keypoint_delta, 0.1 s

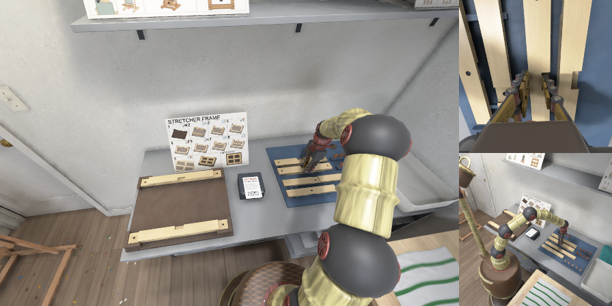R 418 774 573, 0 100 -1, -13 1 99, 24. Base. Camera 1615, 0 75 66, 100 0 0

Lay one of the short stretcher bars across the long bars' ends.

R501484501497501524503500478 B500500500
